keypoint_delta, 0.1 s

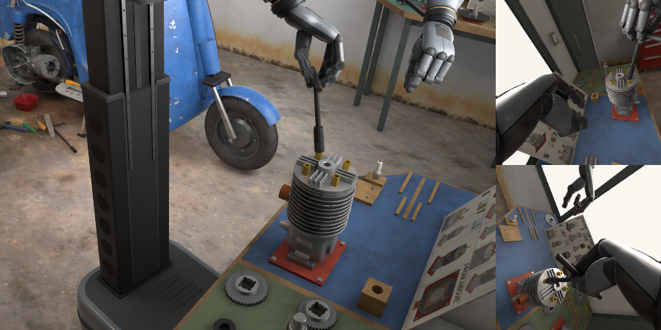R 160 374 872, 4 95 -31, 100 -4 0, 0, tips 17 38 123, 24 52 124, 6 54 124, -13 57 120. L 384 411 979, -27 95 -14, -4 13 99, 8, tips 17 -30 123, 25 -63 125, 6 -44 75, -13 -40 66. Base. Camera 755, 5 55 83, 100 -9 0

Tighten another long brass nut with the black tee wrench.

R509498494491500506491502506t501526488i499489495m500486492r500497499 L500500500500501504501500496t500500500i500499500m500500500r500500500 B500500500
